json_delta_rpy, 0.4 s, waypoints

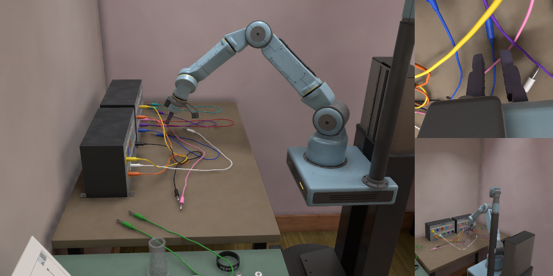R 671 -186 78, 42 -7 -91, -18 -98 -1, 20. Base. Camera 621 1401 748, -6 -90 -43, -100 7 1

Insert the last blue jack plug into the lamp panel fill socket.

{"arm": {"position": {"x": 16.8, "y": 1.8, "z": -20.0}, "rotation": {"roll": 0.0, "pitch": 0.0, "yaw": -0.5}}, "base": {"forward": 0.1, "left": 0.1, "turn_left": 0.0}}
